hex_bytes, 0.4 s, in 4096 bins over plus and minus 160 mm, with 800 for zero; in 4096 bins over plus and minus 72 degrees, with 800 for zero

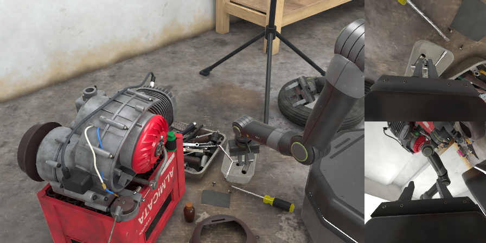R 391 802 1279, -63 -23 -74, 38 74 -56, 58. L 197 1020 1154, 6 98 20, -100 7 -6, 13. Camera 1117, -2 58 82, 100 4 0

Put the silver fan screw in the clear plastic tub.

80080080080080080078585582D9E2800800800FFF
